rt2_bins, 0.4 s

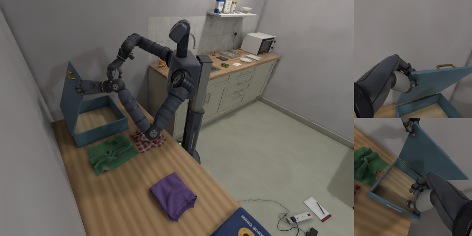R 485 -7 1153, 0 0 -100, 88 48 0, 21, tips 15 29 125, 21 64 126, 4 64 125, -13 65 122, -28 67 110. L 631 197 1204, 61 -58 -54, -80 -44 -42, 4, tips 15 -35 124, 21 -54 126, 3 -55 125, -12 -56 121, -28 -51 109. Base. Camera 291 1092 1690, -18 -76 -62, -98 16 9

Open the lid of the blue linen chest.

0 128 128 128 128 128 128 200 128 128 128 128 128 128 128 128 128 128 128 128 128 128 128 153 141 139 118 138 126 255 128 128 128 128 128 128 128 128 129 128 128 128 128 128 128 128 128 128
